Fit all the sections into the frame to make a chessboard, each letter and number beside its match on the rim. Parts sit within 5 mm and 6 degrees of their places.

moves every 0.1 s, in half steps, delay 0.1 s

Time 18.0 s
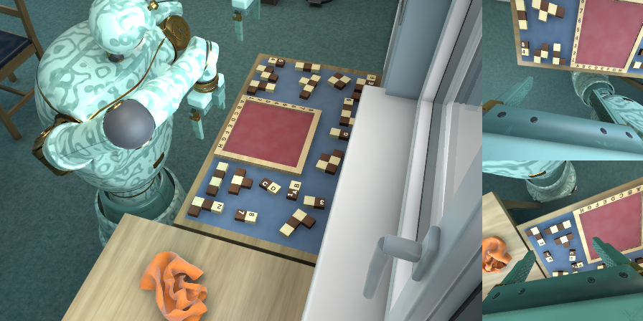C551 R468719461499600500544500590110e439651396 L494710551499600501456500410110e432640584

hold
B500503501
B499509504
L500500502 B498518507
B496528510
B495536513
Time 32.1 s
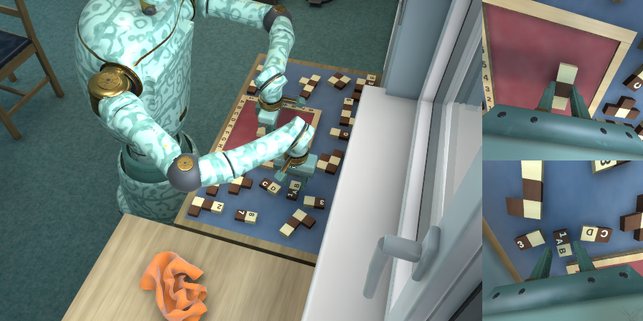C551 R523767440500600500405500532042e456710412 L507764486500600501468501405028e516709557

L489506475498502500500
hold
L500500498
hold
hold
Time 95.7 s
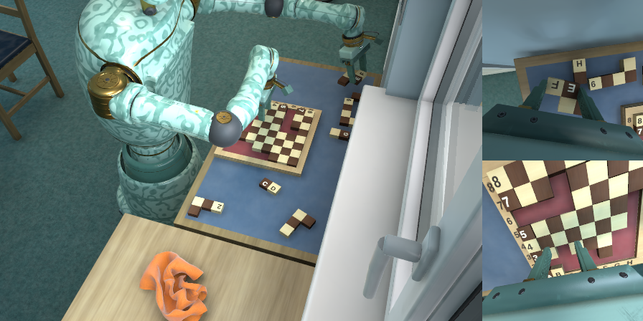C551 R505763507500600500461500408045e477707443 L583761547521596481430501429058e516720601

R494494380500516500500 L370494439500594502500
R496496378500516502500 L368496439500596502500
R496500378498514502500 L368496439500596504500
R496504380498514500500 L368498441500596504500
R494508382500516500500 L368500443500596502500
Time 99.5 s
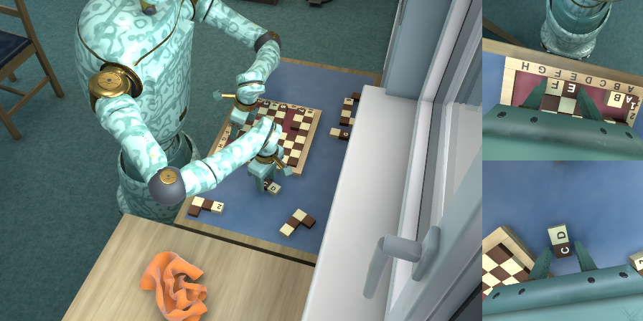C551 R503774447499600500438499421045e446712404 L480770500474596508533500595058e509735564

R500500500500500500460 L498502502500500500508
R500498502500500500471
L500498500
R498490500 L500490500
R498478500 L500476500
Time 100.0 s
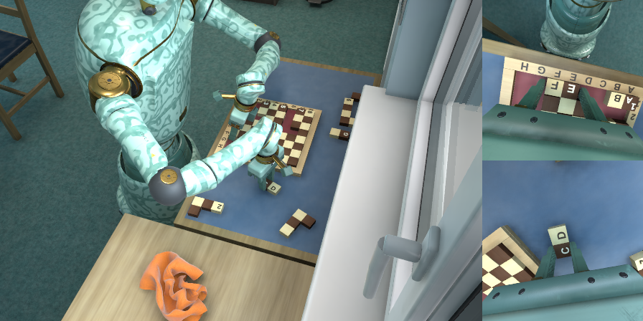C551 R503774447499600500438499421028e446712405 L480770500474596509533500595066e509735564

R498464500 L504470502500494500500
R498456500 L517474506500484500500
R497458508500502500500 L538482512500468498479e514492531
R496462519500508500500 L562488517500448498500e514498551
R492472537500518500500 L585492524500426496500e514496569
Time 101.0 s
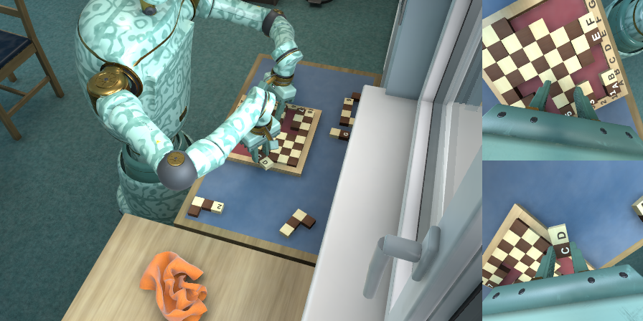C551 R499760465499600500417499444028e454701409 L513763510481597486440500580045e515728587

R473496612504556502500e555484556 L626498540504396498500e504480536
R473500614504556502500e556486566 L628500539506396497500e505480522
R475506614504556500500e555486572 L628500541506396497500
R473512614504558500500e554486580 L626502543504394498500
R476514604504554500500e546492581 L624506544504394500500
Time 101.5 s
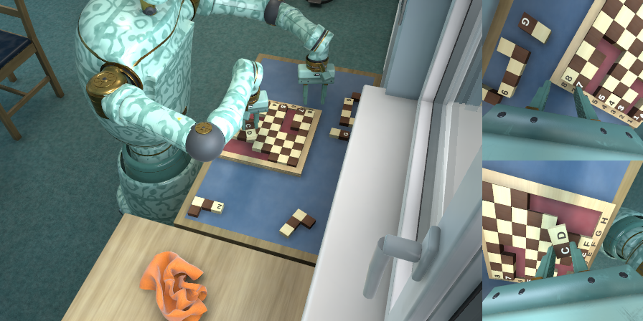C551 R492760496499600503400500493028e469696426 L548762521501598481400499493045e517722595

R481518591504546500500 L626508543504394502500
R484516570504536500500 L615508539504402502500
R489510546502524500500 L599512535504414502500
R495504525502512500500 L574510526502436500500
L548508516502458498500
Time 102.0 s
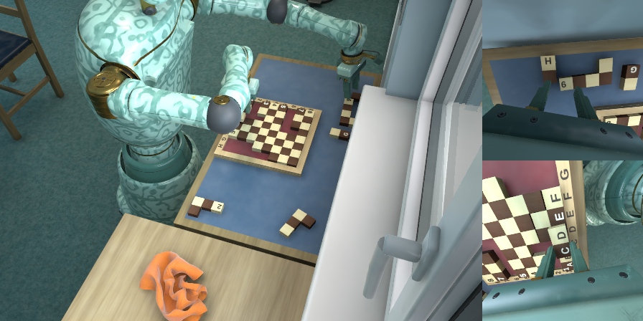C551 R487764517501600504405500531028e478695444 L580765533511599491446499416045e520716585

L525504507502478498500
L508502501502492500500
hold
hold
hold
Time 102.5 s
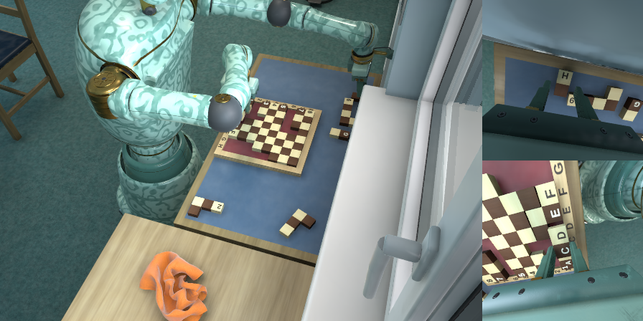C551 R486765518501600505405500532028e478695445 L587766536512599495466499406045e520713578

L498498498
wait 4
L498498498
hold
hold
hold
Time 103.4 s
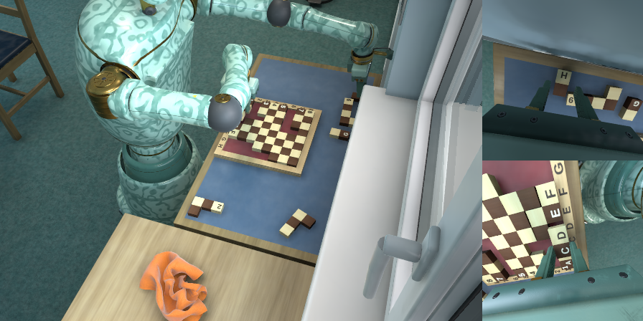C551 R486765518501600505405500532028e478695445 L587766535512599495465500406045e520713578

R500502498500502500500 L500504500
R500506498 L500508500
R500508498 L498512498
R498508498 L498516500
R500504496 L498518500
R501502494498500500500 L498518500500500498500
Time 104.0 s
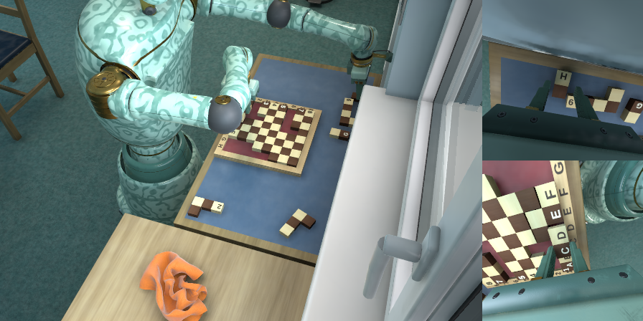C551 R487766518501600505406500533028e478696445 L587769535512599495465500406045e520715578

R500504496492500501500 L500516500
R500508500488500503500 L500512502
R502508502 L498508502
R502506500496500500500
R500506500 L500500498
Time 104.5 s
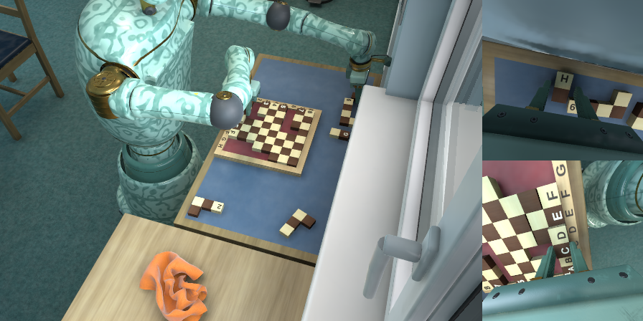C551 R487768517500600499406500533028e479695448 L587773535513599495465500406045e519717578

R500508502500500500500
R498510502
R496508502
R496504502
hold
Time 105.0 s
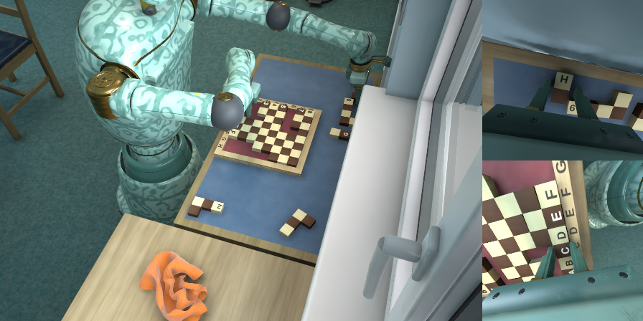C551 R487770517499600499406500533028e479697448 L587773535513599495465500406045e519717577

hold
R498500500500500500510 L498498500500500500460
R498500500500500500508 L498498500500500500460
L498500502500500500460
L500500500500500500490
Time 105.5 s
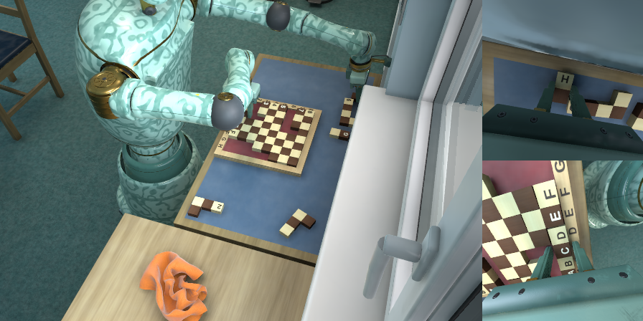C551 R487771518500600499406500533036e479697449 L587773535513599495465500406028e519717577

R500498500 L500498500500500500490
R500486500 L500486500500500500490
R500472498 L496470500500502500500
R494470487500506500500 L485458494500510500500
R489476473500514500509 L472454487500522500500
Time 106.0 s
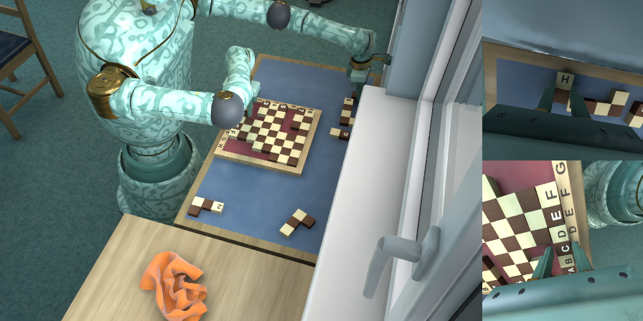C551 R487768517500600499406500533036e479695448 L587770535513599495465500406028e519716578

R484484452500524500500 L453460475500538500500
R478490430500536500500 L432468466500556502500
R469490409500548500500 L410478454500574502500
R465490391500556500500e442478400 L393488444500588502500e495514525
R462492384500560500500e427484396 L382492441500594502500
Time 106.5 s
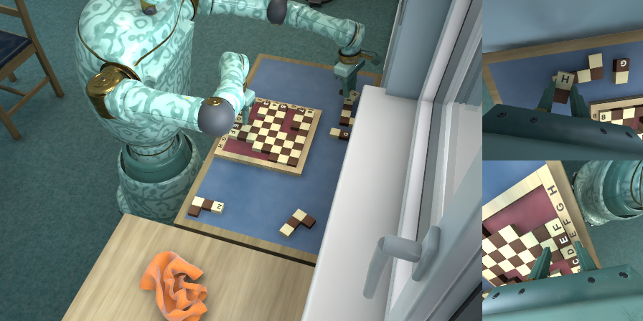C551 R482764502500600499418500558045e473688433 L572761527510599490429500429028e519717586

R462494380498560500500e413486395 L380494442502596502500
R462496382498560500500 L382496441502596502500
R460498382500562502500 L380496442500596502500
R462502382500562502500 L381498444500594502500
R462504382498560500500 L383502443500594502500
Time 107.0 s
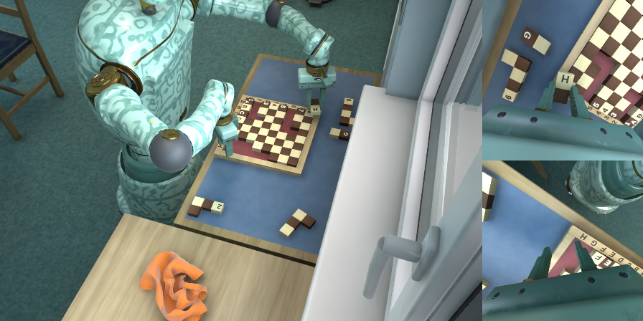C551 R473762470500600500462500592045e448685406 L542759512500599486400501509028e518721586

R462506382498560500500 L383504445500596502500
R464510383498560502500 L383502445500596502500e487522437
R467514395498554502500 L383504447500594500500e481522428
R472516413498544500500 L385506447500594500500e477518424
R481512438498530500500 L387508449500592502500e472516419
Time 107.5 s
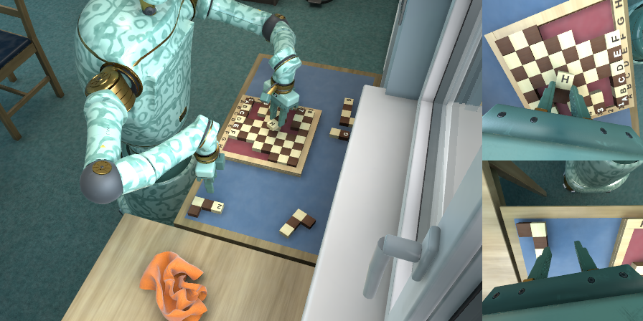C551 R463765440499600501516499599045e413690391 L510760497489599492445500583028e515725570

R487508461498520500500 L389510451500590502500e466518415
R494504483 L404514455500580500500e461520424
R499500494 L419516463500568500500
L443512475498548500500e473506457
L466508484498528500500e489496477
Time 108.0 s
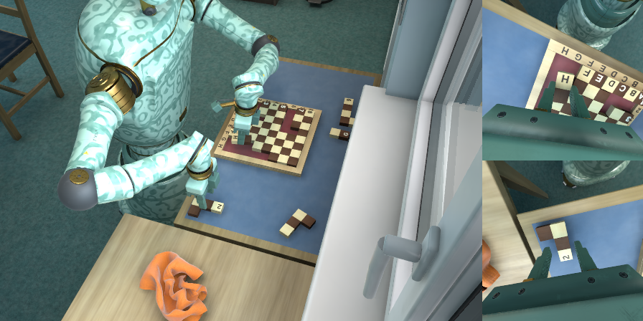C551 R461767430500600500531500595045e403694391 L483763484486599503520500598028e507730549

L485504494500512500500e497494490
L494500499e500498496
hold
hold
hold
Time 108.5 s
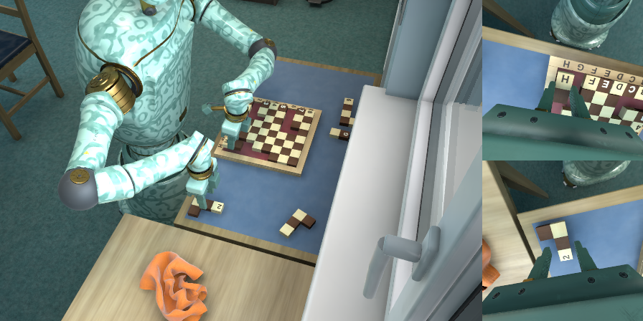C551 R461767430499600500531500595045e403694391 L478765481487599504533500595028e505729546

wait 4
L500500502
hold
L500500502
hold
hold
R498502500 L498500500
R498506500 L496504500500500502500
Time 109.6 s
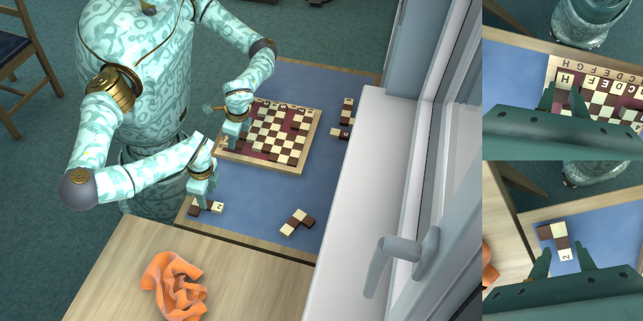C551 R461767430499600500531500595045e403694391 L479765482487599504532500595028e505729546

R498512500 L496508502
R498516500 L498512502
R498516502 L500516500
R500514502 L500516500
R500512500 L496512498
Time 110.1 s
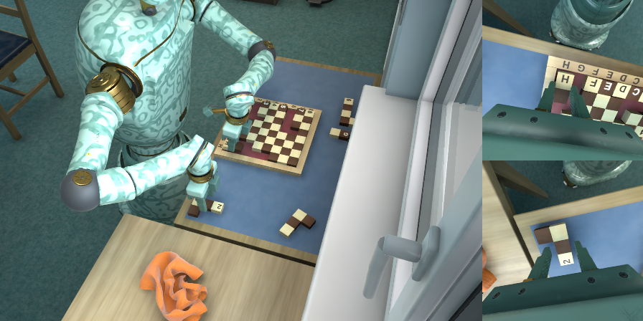C551 R460771430499600500531500595045e404695391 L478768482486599505532500595028e504732547

R500510500 L492508499
R498508500 L492504499
L496502500
R500500500
hold
hold
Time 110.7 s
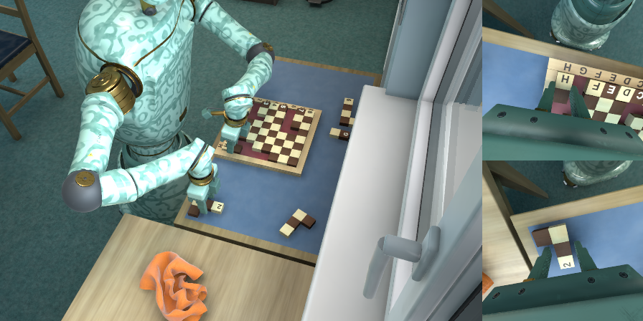C551 R460773430499600500531500595045e404695391 L477770481486599504532500595028e503733547

hold
R498500500500502500460 L498502500500500500510
R498500500500502500460 L498502500500500500508
R500498500500500500471
hold
R500492502 L500490502
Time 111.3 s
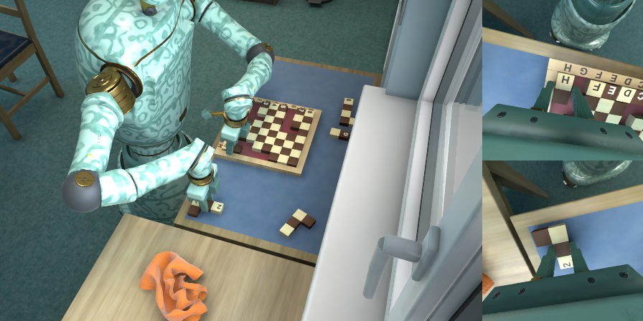C551 R460773430499600500532500595028e404695390 L477770481486599504533500595036e503734547

R498478502 L500476502
R501464508500496500500 L508472501500496500500
R506456519498490500500 L521476504500490500500
R515454539498482500500 L541484507500478502539
R525454561498470498500 L566488510500464504500
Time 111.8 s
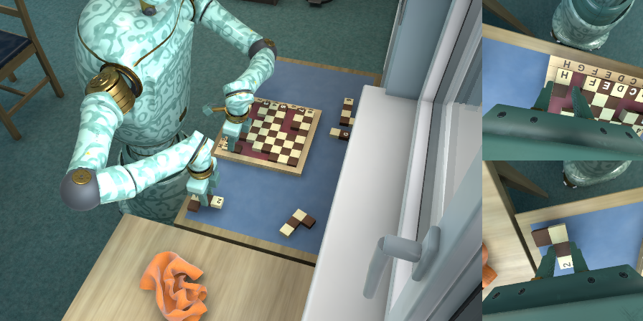C551 R461766432500600499528501596028e405693391 L479765482486599504529500596036e506729547

R534464587496458498500 L592488515500452504500e523492542
R543476608496448496500 L617488518499440506500
R548488619498442496500 L629490521499432506500
R551492625498438496500 L635492520499430506500
R551496625499438494500 L635494518498430504500
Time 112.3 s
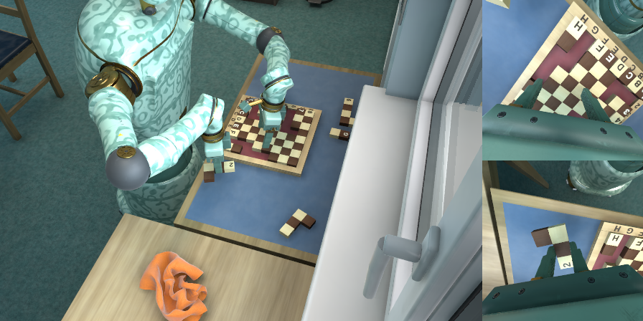C551 R471758456503600496488505599028e434684398 L506762486481598496481500598075e512726558

R551498625501440492500 L633500518496430504500e510492519
R549500623501440494500 L633504517496430504500e505494507
R551502625499440494500 L635506518496430502500
R551506625501440492500 L627508517496434500500
R551512627503438492500 L613512515496442500500
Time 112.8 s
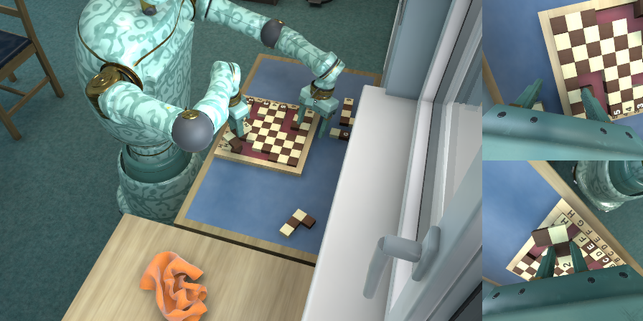C551 R484758489509600497437508577028e465683423 L543763491482597482425499566075e515722562

R548516619503442494500 L586512510496456498500
R542518604503450494500 L555508506498472498500
R531516579503462494500 L530504502498484498500
R522510552504476496500
R513506527502486498500 L502500498
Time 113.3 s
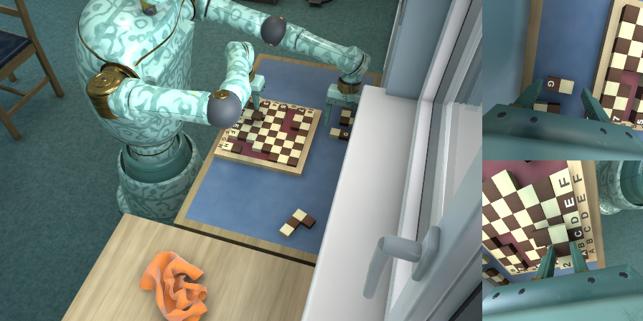C551 R495762519513599505408511539028e479692446 L563766494489596474407499536075e515716556

R505502509 L500500498502500498500
hold
hold
hold
hold
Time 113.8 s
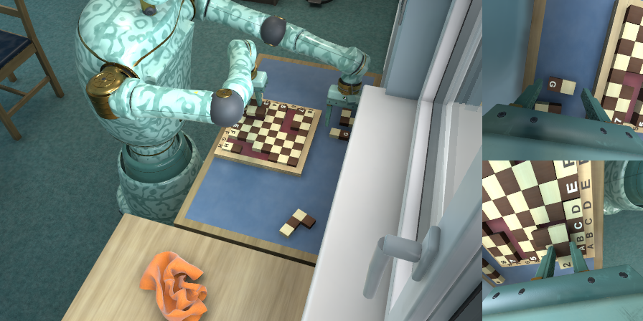C551 R497763522514599506406511533028e479694449 L563766494490596474406500535075e515716556

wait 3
R500502500 L500502502
R500506498 L500506502
R498510498 L498512502
R498512500 L498516502
R494510499 L500518502
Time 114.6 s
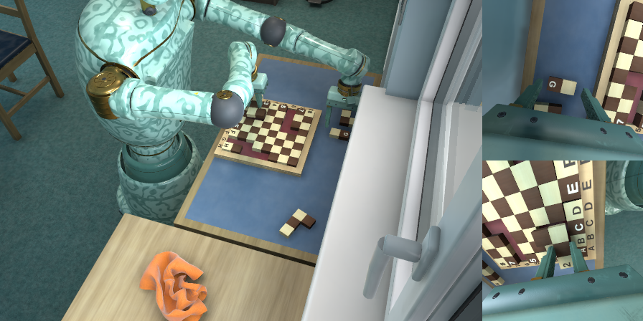C551 R497765522514599506406511533028e479695448 L563768494490596474406500535075e515717556

R492506497498500502500 L500518500
R494506497492502517500 L498514500
R500510500487500528500 L498512500
R502508502490500521500 L500508500
R502504502
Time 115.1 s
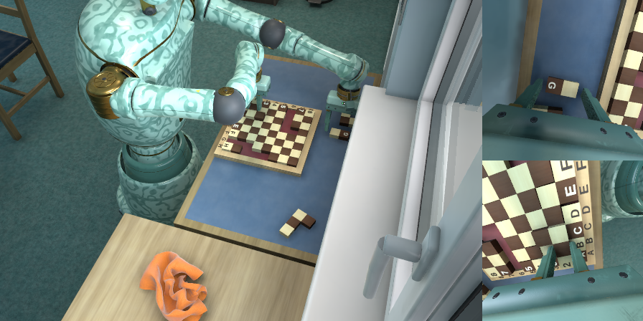C551 R496767522501600500406501533028e480696452 L564773495490596474406500535075e514718556

R500504500 L498498498
R500508500
R500506502 L500500502
R500502502
hold
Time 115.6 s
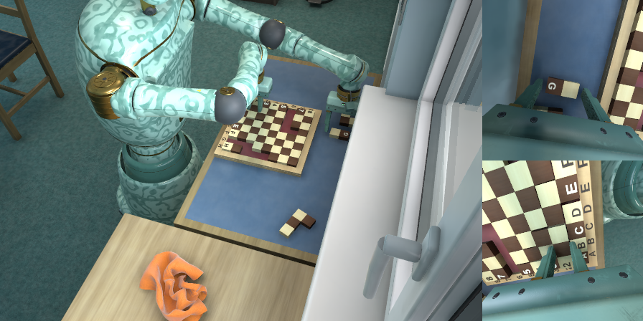C551 R497769522499600499406500533028e481697454 L564773495490596474406500535075e514718555

hold
hold
R500500500500500500510 L498498500500500500460
R500500500500500500508 L498498500500500500460
L498500500500500500460
L500500500500500500490
